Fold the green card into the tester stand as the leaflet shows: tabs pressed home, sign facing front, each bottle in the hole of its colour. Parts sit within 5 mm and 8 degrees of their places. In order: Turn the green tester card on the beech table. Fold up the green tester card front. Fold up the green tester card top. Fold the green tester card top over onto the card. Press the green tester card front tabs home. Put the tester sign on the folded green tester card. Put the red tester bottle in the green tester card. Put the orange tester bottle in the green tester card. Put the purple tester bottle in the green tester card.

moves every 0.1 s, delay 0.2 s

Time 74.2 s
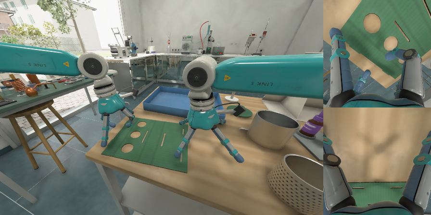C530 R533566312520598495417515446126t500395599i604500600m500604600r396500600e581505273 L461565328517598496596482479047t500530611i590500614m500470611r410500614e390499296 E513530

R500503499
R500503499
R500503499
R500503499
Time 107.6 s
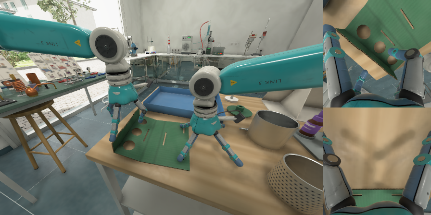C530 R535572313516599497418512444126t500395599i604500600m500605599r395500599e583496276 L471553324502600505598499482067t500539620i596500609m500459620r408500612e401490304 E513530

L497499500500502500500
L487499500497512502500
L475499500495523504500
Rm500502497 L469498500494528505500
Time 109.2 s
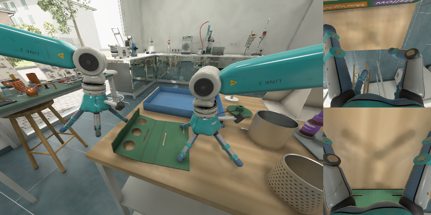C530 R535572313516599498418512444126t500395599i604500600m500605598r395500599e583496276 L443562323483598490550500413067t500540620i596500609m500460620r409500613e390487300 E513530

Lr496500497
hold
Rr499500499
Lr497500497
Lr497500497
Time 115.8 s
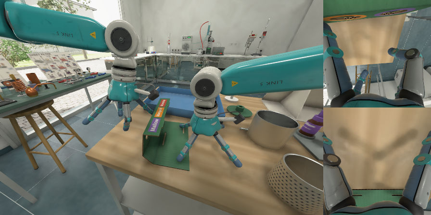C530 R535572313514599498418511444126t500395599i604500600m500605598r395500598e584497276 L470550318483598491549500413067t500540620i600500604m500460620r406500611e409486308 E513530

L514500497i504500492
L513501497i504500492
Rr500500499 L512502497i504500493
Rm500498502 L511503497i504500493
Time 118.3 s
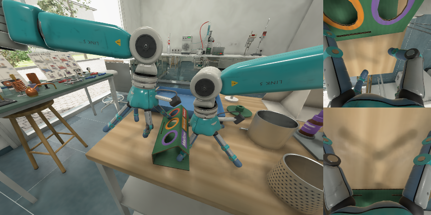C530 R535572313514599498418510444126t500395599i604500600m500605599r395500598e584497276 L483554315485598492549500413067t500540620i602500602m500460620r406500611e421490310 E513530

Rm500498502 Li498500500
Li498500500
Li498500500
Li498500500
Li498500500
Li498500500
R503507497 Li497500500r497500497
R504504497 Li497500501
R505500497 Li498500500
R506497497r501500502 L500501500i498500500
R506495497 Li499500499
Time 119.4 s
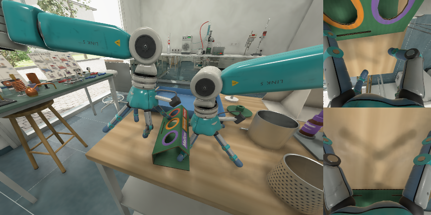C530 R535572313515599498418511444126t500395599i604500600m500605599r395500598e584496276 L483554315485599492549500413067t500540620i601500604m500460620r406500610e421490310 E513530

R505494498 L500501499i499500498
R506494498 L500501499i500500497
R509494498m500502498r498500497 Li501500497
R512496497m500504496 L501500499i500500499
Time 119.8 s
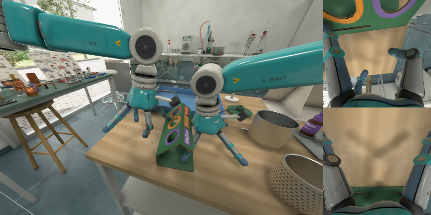C530 R538570312519598497419514443126t500395599i604500600m500601603r398500602e585494276 L483554315484598491549500413067t500540620i598500606m500460620r406500610e421490309 E513530

R514497496m500504495r498500498 Li499500501
R517498495m500503496
R516499495
R510499497 Li502500498
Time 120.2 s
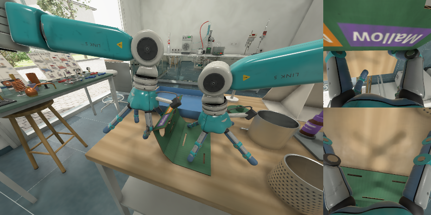C530 R543569311520598496419515443126t500395599i604500600m500604601r397500601e591493275 L483555315484598491549500413067t500540620i595500609m500460620r406500610e421490309 E513530

hold
hold
hold
R500499499
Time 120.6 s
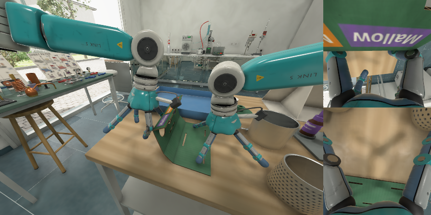C530 R547569310520598496419515443126t500395599i604500600m500603602r396500600e593493274 L483555315484598491549500413067t500540620i595500610m500460620r406500610e421490309 E513530

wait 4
L500498498
hold
hold
L499499499
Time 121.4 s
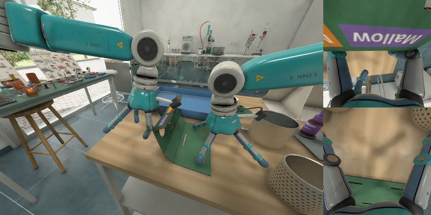C530 R547569310520598496419515443126t500395599i604500600m500603602r396500600e593493274 L483555315484598491548500413067t500540620i595500610m500460620r406500610e421490309 E513530

hold
L498499500
L490499503
L481499506
R500502499 L475497508
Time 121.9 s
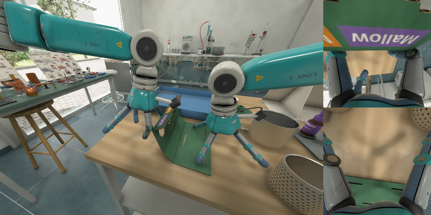C530 R547569310520598496419515443126t500395599i604500600m500603602r396500600e593493274 L482555315484598491548500413067t500540620i595500609m500460620r406500610e421490309 E513530

R500505499 L474494508500501500500
R500507499 L474492509500502500500
R498506500 L473492509500503500500
R492504501500499499500m500502497 L472492508500503501500
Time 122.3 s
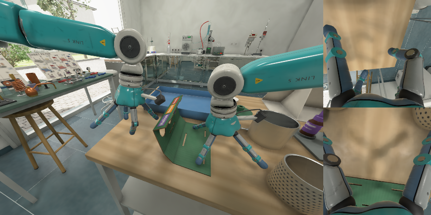C530 R547571311520598496419515443126t500395599i604500600m500604601r396500600e592494274 L470553319484598491547500412067t500540620i595500609m500460620r405500610e410487308 E513530

R486503502499498499500r498500498 L472492508500502501500
R483503503499498498500m500502498 L472491509500502500500
R482503503499497498500 L474492509500503500500
R481503502499497498500m500502497r498500497 L484495505
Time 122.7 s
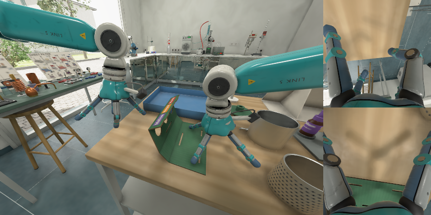C530 R543571312519598497420514442126t500395599i604500600m500604600r396500600e590495275 L459550322483598492544500410067t500540620i596500609m500460620r405500610e403484306 E513530

R481503503499497498500r498500497
R482503503500497498500r498500497 Li501500499
R482502503500497498500m500502497
R482502503499497497500
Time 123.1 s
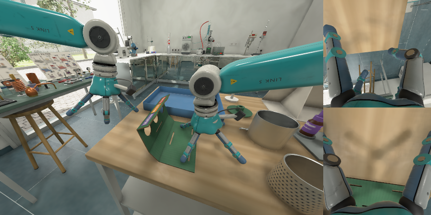C530 R535571314519598498422514439126t500395599i604500600m500605599r395500599e583495276 L454549324483598492542500409067t500540620i596500609m500460620r405500610e397482304 E513530

R483501503499497497500r498500497
R490498501
R498494499
R502491497500501498500 L505498498
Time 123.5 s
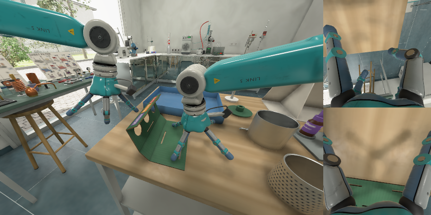C530 R529571315519598499425514436126t500395599i604500600m500605599r395500599e576496277 L454549324482598492542500409067t500540620i595500609m500460620r405500610e397482304 E513530

R504490497500502499500m500502497r498500497 L508498497
R511493494500506499500m500502498r498500498 L506498497
R517496491500509499500
R520498489500510500500m500502498r499500498
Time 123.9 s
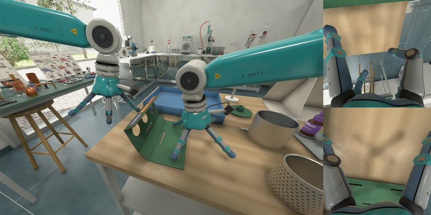C530 R530568314521598498423515438126t500395599i604500600m500604600r396500600e576494278 L456549324482598492542500409067t500540620i595500609m500460620r405500610e398482305 E513530

R519498489500510500500 L500499499
R512499493500507500500
hold
hold
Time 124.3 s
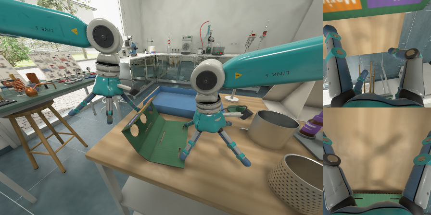C530 R538568310521598495415515450126t500395599i604500600m500604601r397500602e585494276 L456549324482598492542500409067t500540620i595500609m500460620r405500609e399482305 E513530

hold
R500498499
hold
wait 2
R499501500
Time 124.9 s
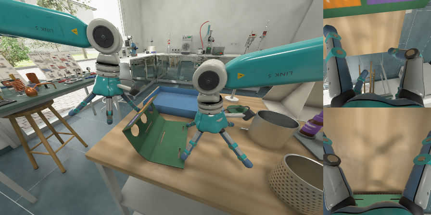C530 R538568310520598495415515450126t500395599i604500600m500604600r398500603e586494276 L456549324482598492542500409067t500540620i595500610m500460620r405500609e399482305 E513530

R499504500500501500500
R499505500 L503498500
R499505500 L506498500
R499506499 L507498500500501500500
R500506499r497500496 L506498499
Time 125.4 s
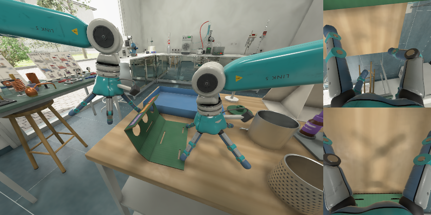C530 R538569311520598494414515451126t500395599i604500600m500604600r398500603e585495276 L457549324482598492542500409067t500540620i595500610m500460620r404500609e399482305 E513530

R500507499r497500496
R500509499 L501499500
Rr497500496
Rm500501498 Lr499500499
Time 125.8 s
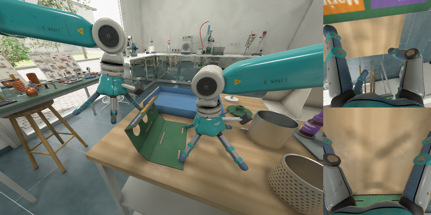C530 R537571311519598496414514451126t500395599i604500600m500605600r396500600e585496276 L459548324482598492541500409067t500540620i595500610m500460620r404500609e401483306 E513530

hold
hold
hold
hold
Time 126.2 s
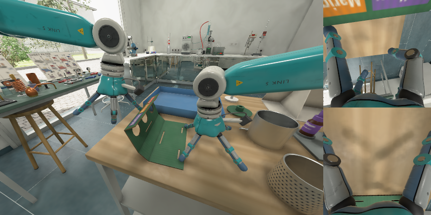C530 R537572311517598496414513451126t500395599i604500600m500605599r395500599e586497275 L459548324482598492541500409067t500540620i595500610m500460620r405500609e401483306 E513530

hold
L499499501
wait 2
L500500501
hold
R500506498 L500499500
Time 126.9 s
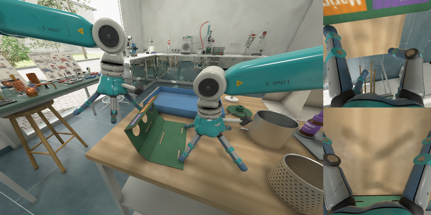C530 R537572311517598496414513451126t500395599i604500600m500605599r395500599e586497275 L459548324482598492541500409067t500540620i595500610m500460620r405500609e401483306 E513530

R500508498 L502498497500499500500
R500510498 L506497495
R501510498 L510496495500499500500
R501510498 L512495497
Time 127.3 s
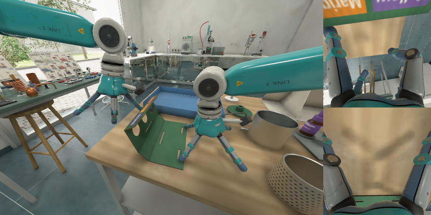C530 R537572311516599496414512451126t500395599i604500600m500605599r395500599e586497275 L460548323482598492542500409067t500540620i595500610m500460620r405500609e402483307 E513530

Rr498500497 L513495497
L513495497
L514497497i502500498
L515500497
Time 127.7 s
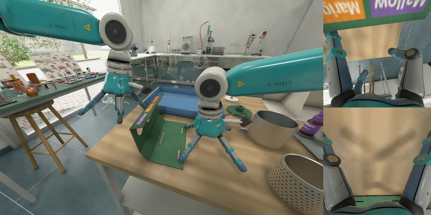C530 R537572311515599496414512451126t500395599i604500600m500605598r395500599e586497275 L466546322482598492543501410067t500540620i595500610m500460620r405500610e406483308 E513530

Rr498500497 L515501496i503500497
L515502496
Rm500501500 L513503497
L512504497i504500496
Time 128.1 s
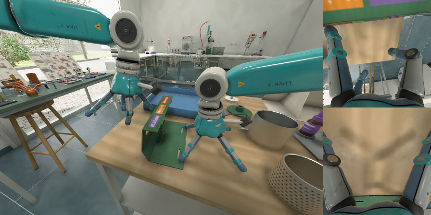C530 R537572311515599496414511451126t500395599i604500600m500605598r395500599e586497275 L473547320482598492543500410067t500540620i594500610m500460620r405500610e412484309 E513530

L512505497
L512506497i504500496
L510506498i503500496
L508507499i503500496
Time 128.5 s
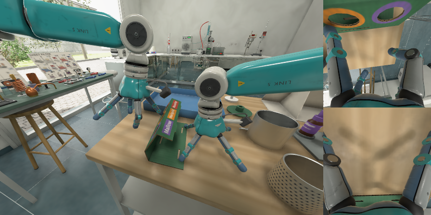C530 R537572311515599496413511451126t500395599i604500600m500604600r395500599e586497275 L477548319483598492543501410067t500540620i595500609m500460620r405500610e416485310 E513530

Rm500502497 L507507499i501500498
L507507498i501500498
Rm500502497r498500498 L506507499i501500498
L505506499i501500498
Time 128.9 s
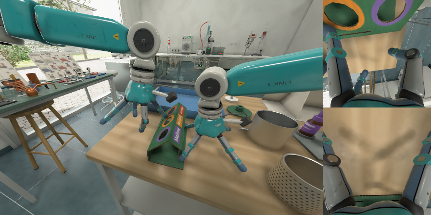C530 R537572311515599496413511451126t500395599i604500600m500605599r395500598e586497275 L481551318483598492543500410067t500540620i596500608m500460620r405500610e419487310 E513530

L502504500i501500498
Li501500497
Li501500497
L499501500i502500496
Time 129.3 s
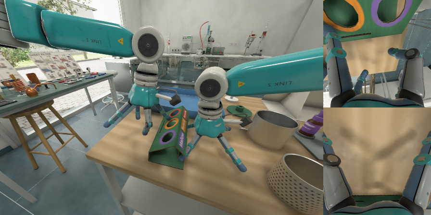C530 R537572312515599497414512451126t500395599i604500600m500605598r395500599e586497275 L483553317483598493543500410067t500540620i596500608m500460620r405500610e422489310 E513530

Li502500495
Li503500495
Rm500501499r497500496 Li504500494
Li504500494
L500500502499501501500i504500493
L502498505499505501500i505500493
L504497508500509501500i505500492
L505496509500512500500i505500491
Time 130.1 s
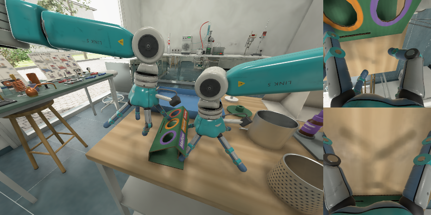C530 R537572312515599496414511451126t500395599i604500600m500605599r395500599e587497275 L483553317483598492542500409067t500540620i598500606m500460620r405500610e422489310 E513530

L506497509500513500500i506500491
L506498509500513500500i505500492
L507499508500512500500i504500492
L507500507500511500500i504500493
